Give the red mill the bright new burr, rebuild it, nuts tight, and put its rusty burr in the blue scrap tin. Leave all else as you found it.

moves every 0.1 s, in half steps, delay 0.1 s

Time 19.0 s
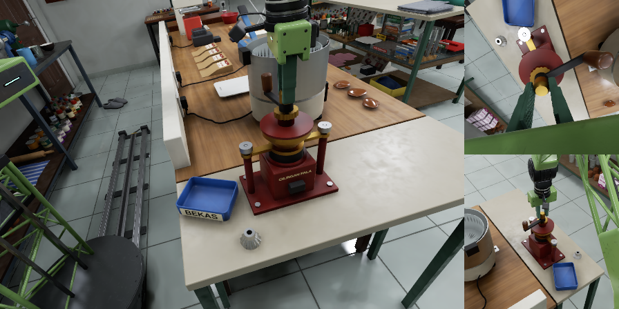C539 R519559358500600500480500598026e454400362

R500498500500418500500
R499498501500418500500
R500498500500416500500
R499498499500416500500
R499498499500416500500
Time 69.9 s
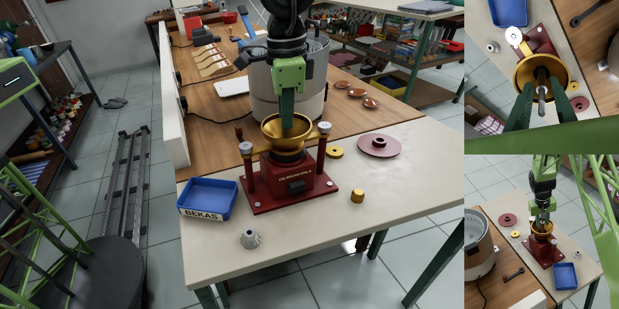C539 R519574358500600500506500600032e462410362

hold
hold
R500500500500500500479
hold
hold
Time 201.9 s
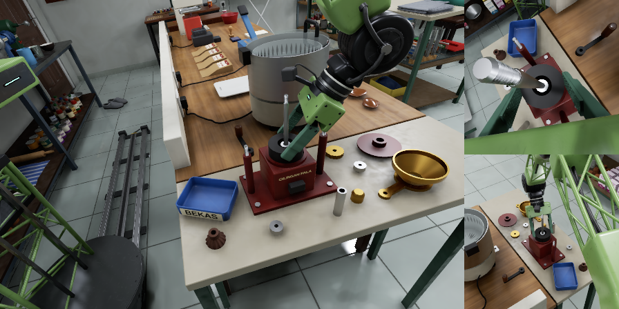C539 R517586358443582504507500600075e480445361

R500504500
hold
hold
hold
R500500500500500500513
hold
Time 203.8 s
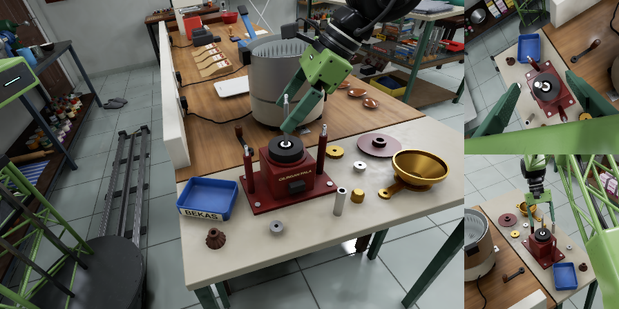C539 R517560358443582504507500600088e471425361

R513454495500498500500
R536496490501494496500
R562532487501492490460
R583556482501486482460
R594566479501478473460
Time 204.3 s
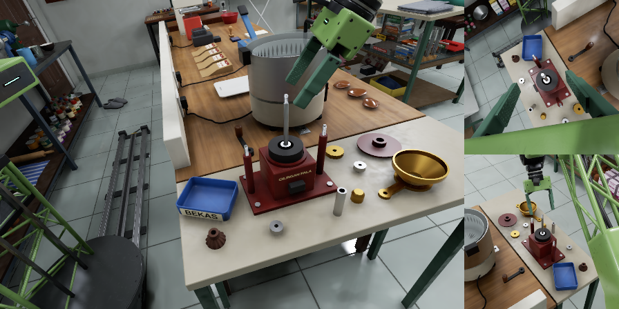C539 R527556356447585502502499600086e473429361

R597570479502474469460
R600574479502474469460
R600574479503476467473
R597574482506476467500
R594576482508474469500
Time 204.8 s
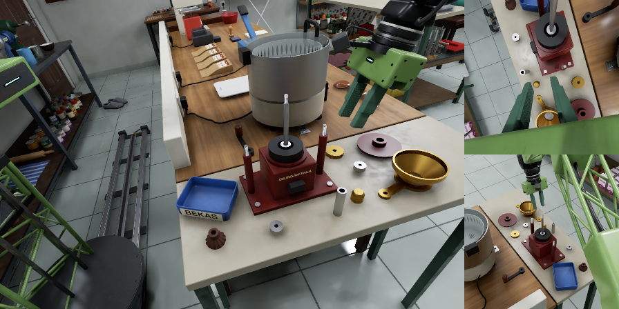C539 R552575350472596495480499598027e480445359

R593580483508474469500
R587582486509476470500
R579580489509478473500
R558574491507486481500
R532560495504494490500
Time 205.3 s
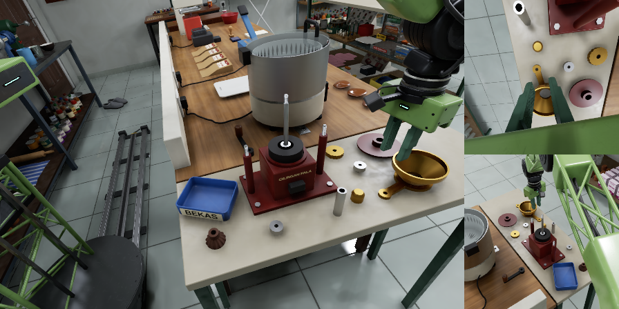C539 R575596346497600499459500591027e486464355

R514534497
hold
hold
hold
hold
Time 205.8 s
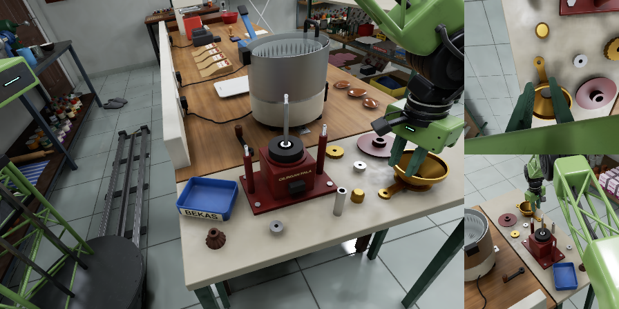C539 R577602346499600500458500591027e486468355

R500516500
R500532500501498499500
R500544500
R500542500500500500500
R499542501
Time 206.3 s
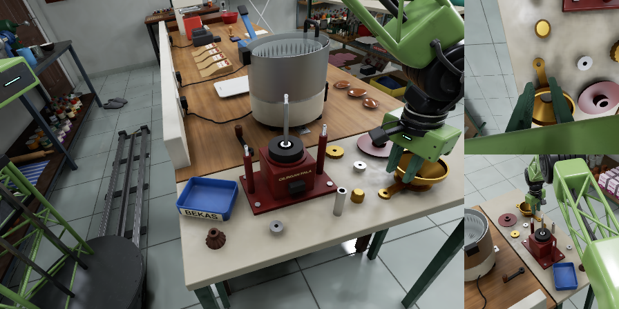C539 R577608345500600500457500590027e488474354

R500544500
R500538500
R500534500
R500520500
R500506500
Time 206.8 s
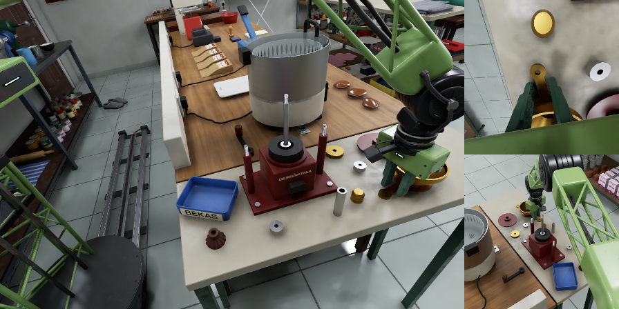C539 R577619346500600500458500591027e489481354

hold
R500502500500500500481
hold
R500500500
hold
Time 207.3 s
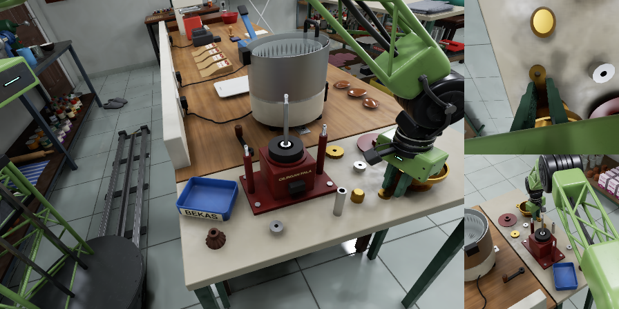C539 R577619346500600500458500591018e489482354

hold
hold
hold
hold
R500474500
R499444501
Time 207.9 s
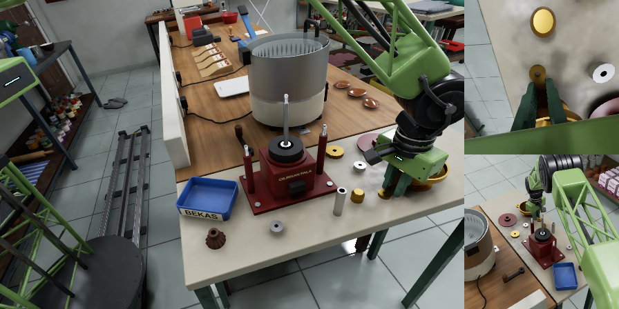C539 R577618346499600500458500591017e489480354

R496410502501502499500
R489394500501504499500
R480386501500506500500
R472388504500506500500
R461392507500506500500
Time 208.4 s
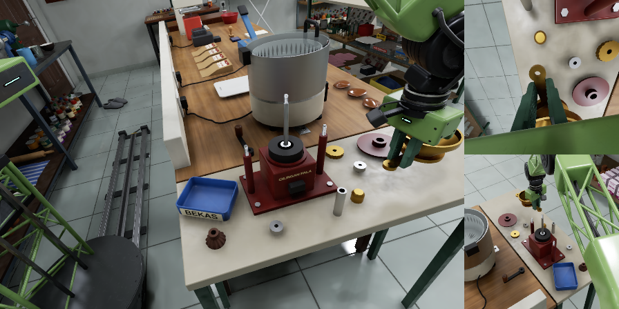C539 R573591346499600500461500592017e483456355

R451398506501506499500
R439402506501506499500
R431410506500508500500
R421420508500508500500
R414428510500506500500
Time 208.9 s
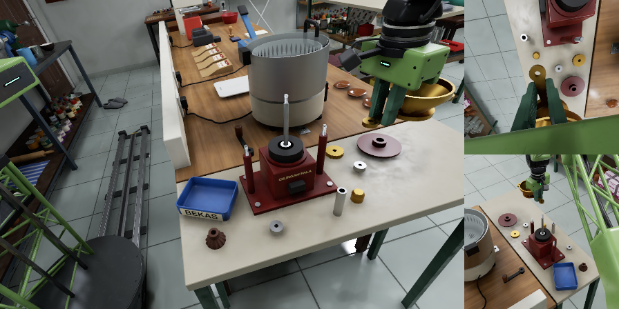C539 R556567348500600500467500594017e471426356

R407436511500506500500
R401444511500506500500
R397456510501506501500
R394464510501506501500
R391474510500508500500
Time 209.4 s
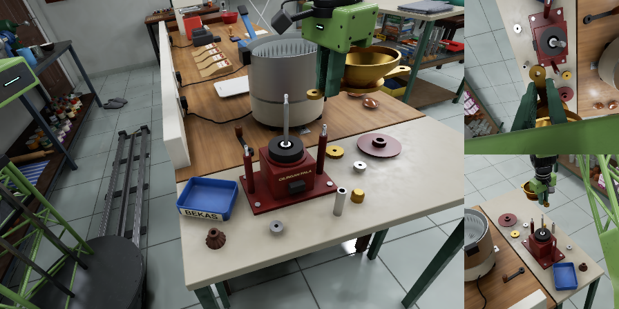C539 R530554351500600500472500596017e456402358

R390482512501506499500
R393494512501504499500
R406506510500504500500
R435516508
R466520504
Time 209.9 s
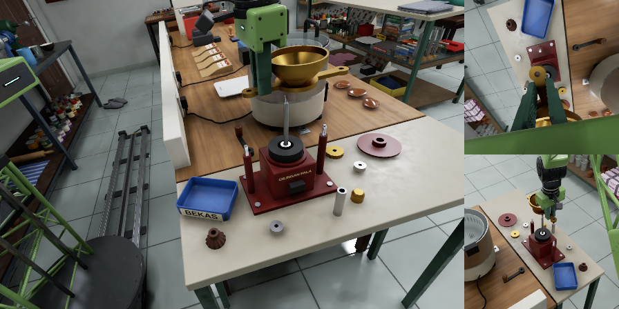C539 R505553354500600500476500597017e446390360

R489516500
hold
hold
R500498500
R500504500
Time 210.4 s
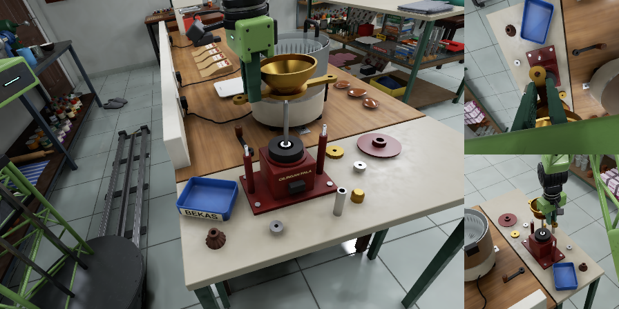C539 R503555354500600500476500597017e447391360

R500526500
R500556500
R501578499501500499500
R500584500
R500576500
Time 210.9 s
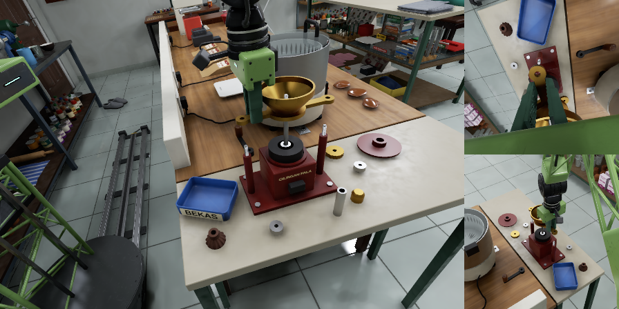C539 R503571354499600500476500597017e456402359

R501560501
R500532500
R500508500
hold
hold
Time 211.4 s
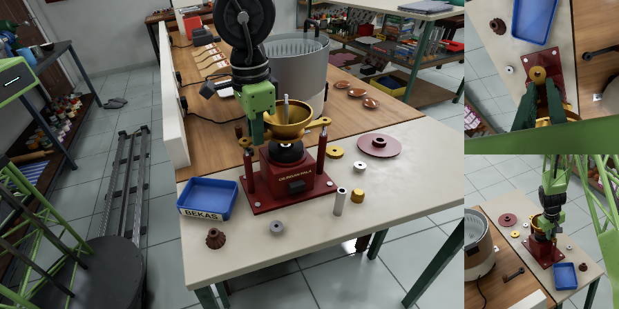C539 R503579354500600500476500597017e461408358

hold
R500502500
R500506500
R500508500
R500508500
R500508500
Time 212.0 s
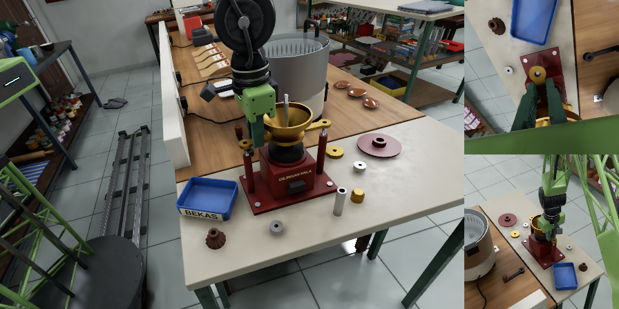C539 R503581354500600500476500597017e462410358

R500508500
R500508500
R500508500
R501508501
R501508501
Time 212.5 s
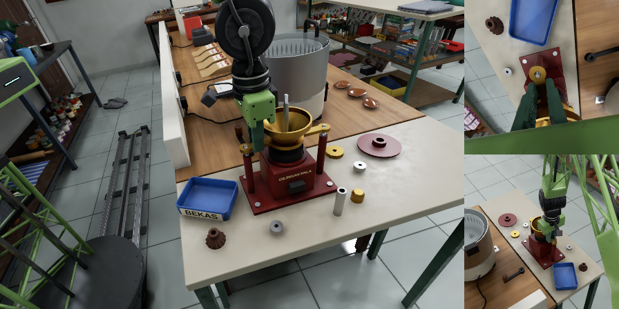C539 R503584354500600500476500597017e463412358

R500508500
R500510500
R500508500
R500506500
R500502500
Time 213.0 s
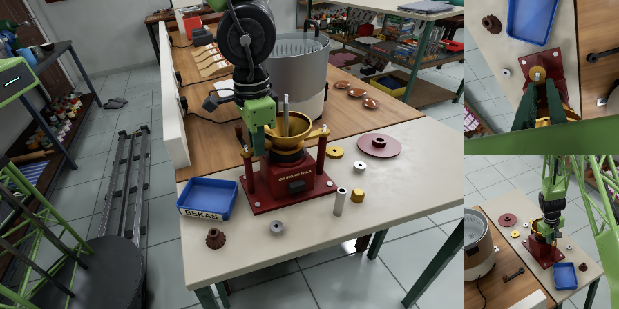C539 R503587354500600500476500597017e464414358

R500500500
hold
hold
R500498500500500500510
hold
hold
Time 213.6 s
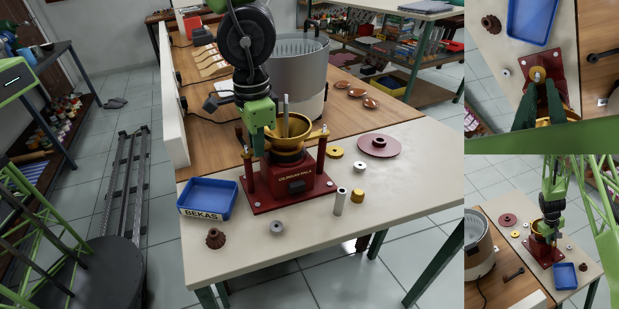C539 R503587354499600500476500597023e464414358

hold
hold
hold
R500470500
R500438500
R501410501
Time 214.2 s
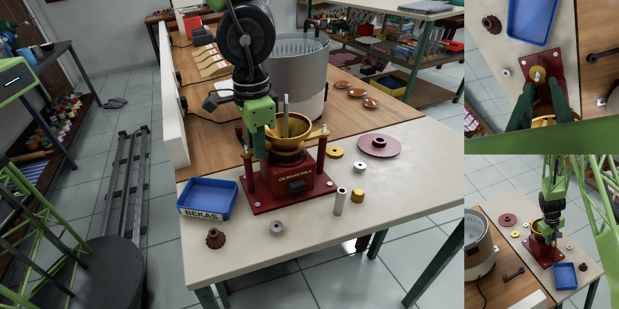C539 R503583354500600500476500597028e461409358

R507400501500496500500
R524398504500486500500
R541402506500478500508
R565420512500470500500
R584440516500462500500
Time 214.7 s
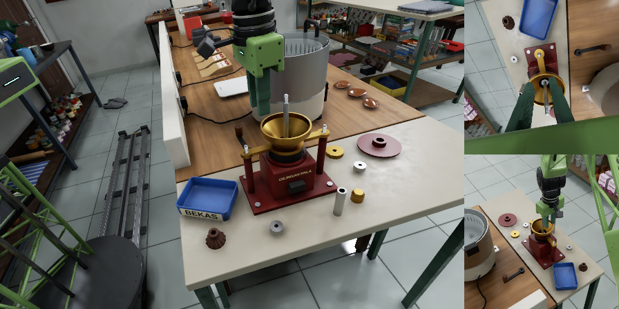C539 R510557355500600500465500594032e450394361

R598466518500458500500
R605488519500458500500
R605512519500460500500
R602528517500460500500
R597548517500460500500
